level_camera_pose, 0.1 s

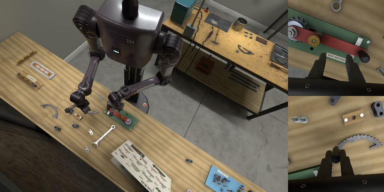R -308 1028 339, -2 100 -3, -72 1 70, 14. L -90 1041 360, -1 100 -1, -96 0 29, 38. Base. Camera 1967, 10 90 42, 99 -11 0
R423757335498600497428501570014 L477760340499600499404500529038 B500500500

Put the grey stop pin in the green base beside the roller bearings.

R438757336499600496420501560007 L490761333500600499404500529038
